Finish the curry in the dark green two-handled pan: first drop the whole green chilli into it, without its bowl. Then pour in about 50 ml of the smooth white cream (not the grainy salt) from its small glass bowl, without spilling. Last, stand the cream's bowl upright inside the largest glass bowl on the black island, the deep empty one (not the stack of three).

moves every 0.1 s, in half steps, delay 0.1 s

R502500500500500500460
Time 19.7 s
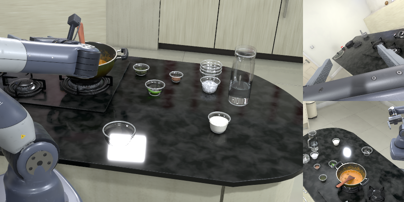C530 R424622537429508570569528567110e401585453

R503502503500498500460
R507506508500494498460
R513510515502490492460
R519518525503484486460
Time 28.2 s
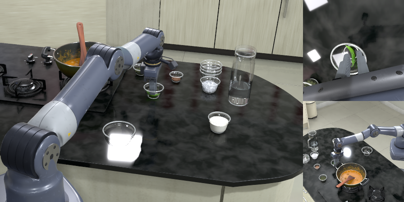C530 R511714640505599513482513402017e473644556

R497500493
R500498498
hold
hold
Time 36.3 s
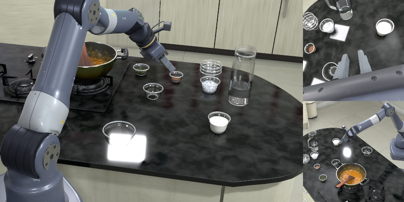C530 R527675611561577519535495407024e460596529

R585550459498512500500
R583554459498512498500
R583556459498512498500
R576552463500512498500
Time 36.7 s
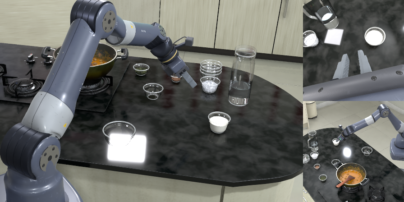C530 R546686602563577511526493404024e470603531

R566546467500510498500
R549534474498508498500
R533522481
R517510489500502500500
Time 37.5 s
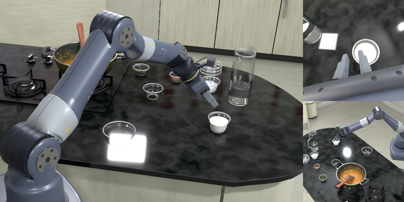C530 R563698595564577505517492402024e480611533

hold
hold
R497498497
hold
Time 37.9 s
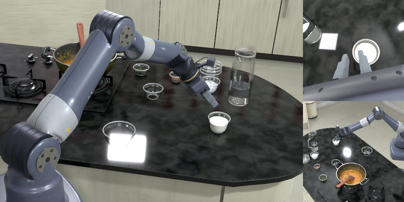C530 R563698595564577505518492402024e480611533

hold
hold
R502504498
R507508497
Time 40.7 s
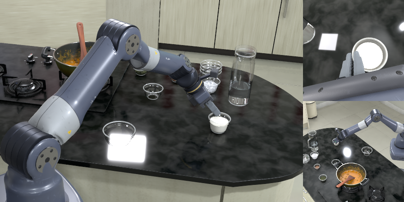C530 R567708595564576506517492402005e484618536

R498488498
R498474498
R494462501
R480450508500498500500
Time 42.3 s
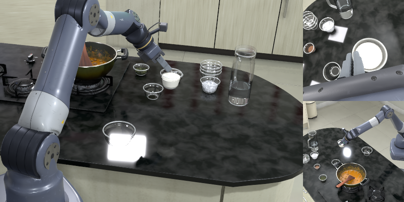C530 R521676616562576517535492407005e457599533

R410454538500488502500
R412456538500490502500
R409454540500488500500
R408454539500488500500
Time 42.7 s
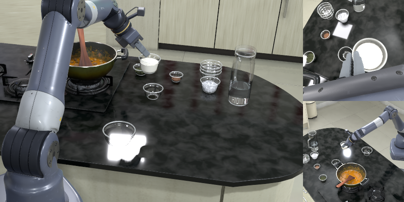C530 R501667625560577522543492410005e448597533

R410454538500488500500
R408458539500488500500
R410466538500490500500
R412484538500490500500
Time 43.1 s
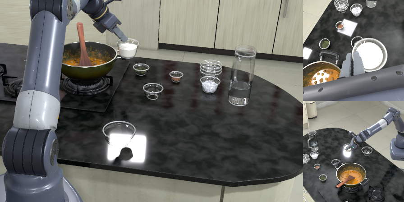C530 R481657634558577527551492414005e440597535

R414504537500490500500
R414526538502490500500
R414544537502490500500
R417554535500490500500
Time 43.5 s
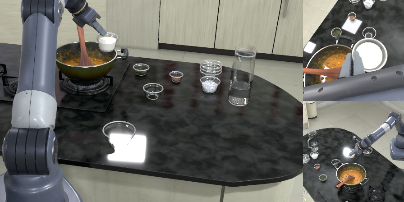C530 R462658643556577531557493418005e433602540

R419554533500492500500
R428548529500494500500
R439540526500494500500
R457528517
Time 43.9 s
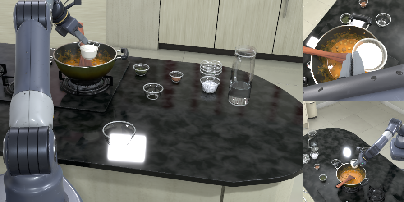C530 R444670651554577535561493421005e425611547

R474516509
R487504501500498500500
R496500499
hold
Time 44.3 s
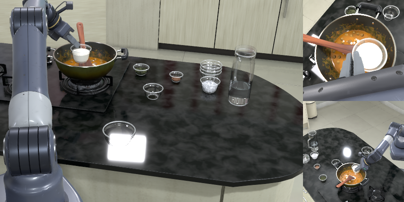C530 R438674654553577536563492423005e422616550

hold
hold
hold
hold
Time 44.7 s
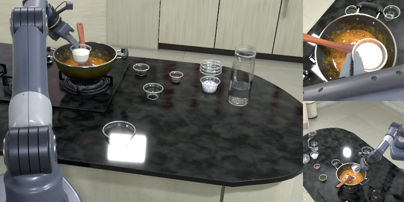C530 R438674654553577536563492423005e422616550

hold
hold
R503498497
hold
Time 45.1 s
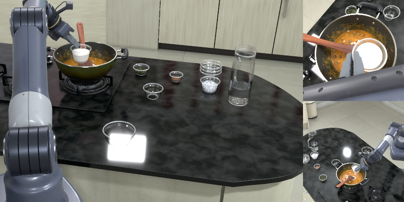C530 R438674654553577536563492423005e422616550

hold
hold
hold
hold
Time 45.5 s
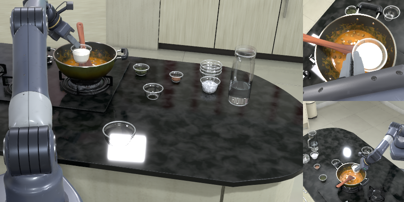C530 R438675654553577536563492423005e422616550

hold
hold
hold
hold
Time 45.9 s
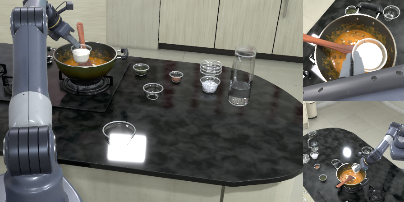C530 R438675654553577536563492423005e422616550

hold
hold
hold
hold
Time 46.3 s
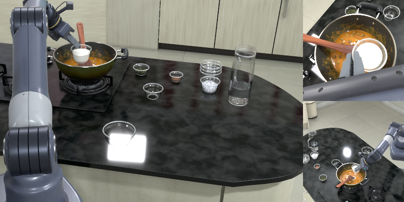C530 R438675654553577536563492423005e422616550

hold
hold
hold
hold
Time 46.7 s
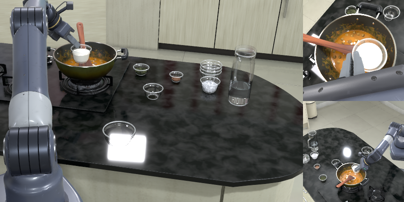C530 R438675654553577536563492423005e422616550

hold
hold
hold
hold
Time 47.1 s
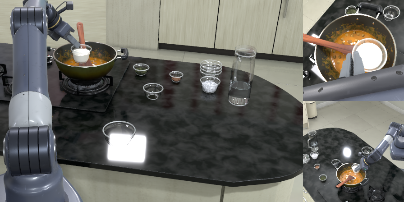C530 R438675654553577536563492423005e422616550

hold
hold
hold
hold
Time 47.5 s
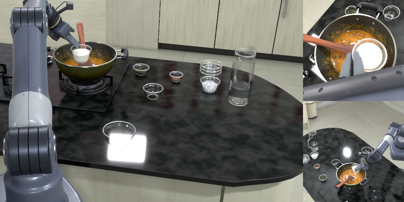C530 R438675654553577536563492423005e422616550

hold
hold
R500496498500500502500
R500496498498500508500
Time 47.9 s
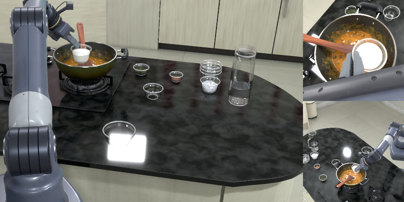C530 R438675654553577536563492423005e422616550

R502494498499500516500
R502494498497500522500
R504496499498500528500
R506498499499500533500
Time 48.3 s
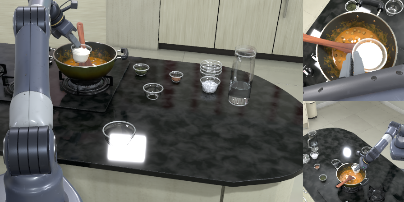C530 R438674654544583534564498423005e425615550

R509496498499500534500
R509496498499498533500
R509496498502498529500
R507496495503500525500
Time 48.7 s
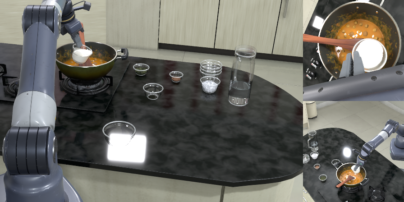C530 R440674654522592533562513423005e431614550

R507496495501500523500
R505496497499500522500
R507496497499500522500
R507496497500500520500
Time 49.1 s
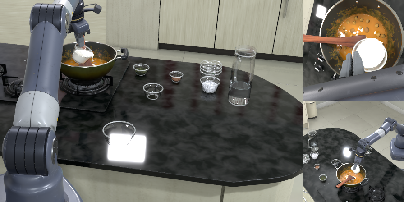C530 R441674654505594534559525423005e437613549

R507494497502500521500
R505494497502500521500
R507494495500500520500
R507496497500498520500
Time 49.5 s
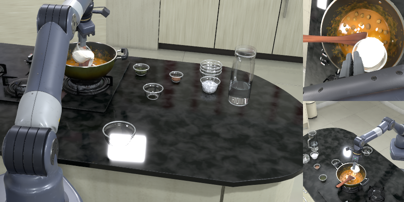C530 R442673654490593535554534423005e442613549

R507496497500498518500
R505496497500500516500
R503496497501500513500
R503498497500500508500
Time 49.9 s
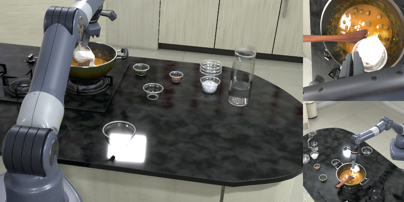C530 R444673654477591534549541423005e446615550

hold
hold
hold
hold
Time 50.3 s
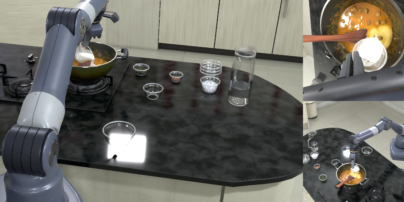C530 R444673654474590534547543423005e447615550

hold
hold
R498496498501500496500
R497498497500500492500
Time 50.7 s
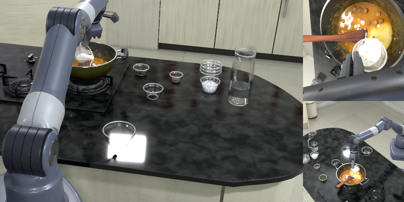C530 R444673654474590534547543423005e447615550

R495498497499500485500
R493498496501500478500
R489500495500500471500
R489500495499502467500
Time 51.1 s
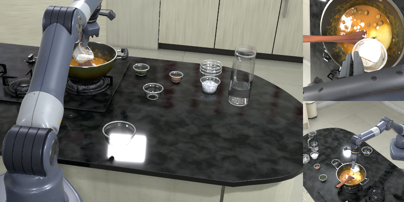C530 R443674654484592534552538423005e444614550

R488500497499502465500
R490500498499500465500
R490500498499500465500
R491498496499500465500
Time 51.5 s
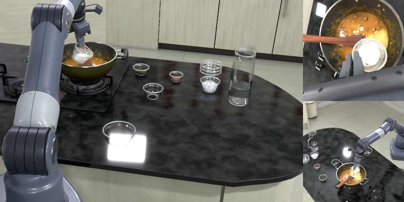C530 R441674654508594534560523423005e436613550

R491498496500500463500
R493498496500502463500
R492498498499502465500
R492496498499500465500
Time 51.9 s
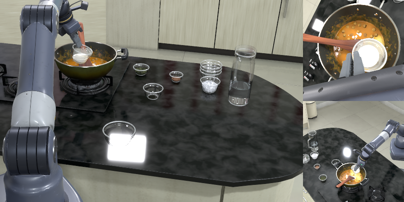C530 R439674654533588534564506423005e428614550

R495496497499500469500
R497496497499500475500
R498498498500500484500
R499498496501500488500
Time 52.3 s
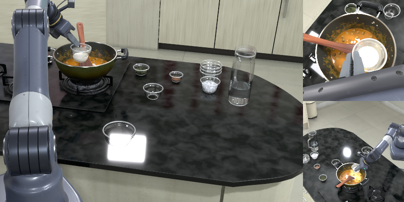C530 R438674654552579533563491423005e422618552

hold
hold
hold
hold
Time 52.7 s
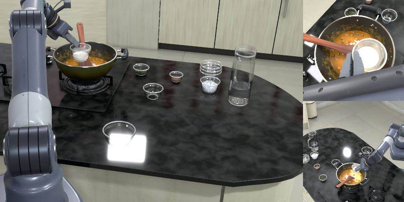C530 R437674654556576534563488423005e421618552

R500498498
hold
hold
hold
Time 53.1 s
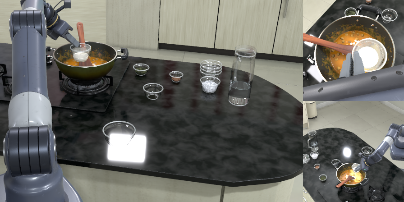C530 R437674654556576534563488423005e421618552

hold
hold
hold
hold
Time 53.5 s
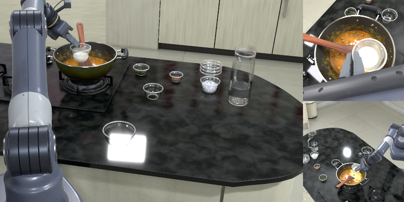C530 R437674654556576534563488423005e421618552

hold
hold
hold
hold
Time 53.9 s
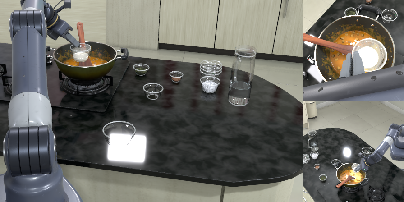C530 R437674654556576534563488423005e421618552

hold
hold
hold
hold
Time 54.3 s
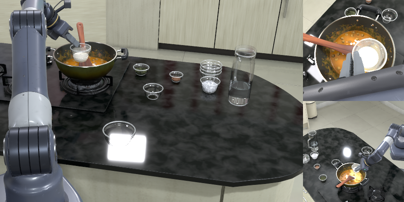C530 R437674654556576534563488423005e421618552

hold
hold
hold
hold
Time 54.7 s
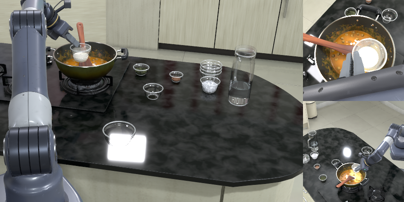C530 R437674654556576534563488423005e421618552

hold
hold
hold
hold
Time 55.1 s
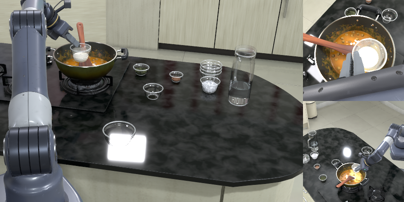C530 R437674654556576534563488423005e421618552

hold
hold
hold
hold
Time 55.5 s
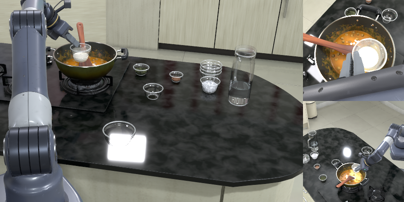C530 R437674654556576534563488423005e421618552

hold
hold
hold
hold
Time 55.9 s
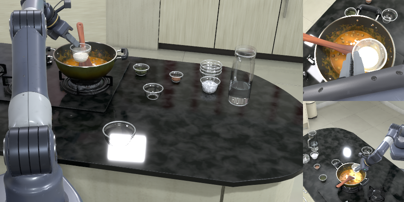C530 R437674654556576534563488423005e421618552

hold
hold
hold
hold
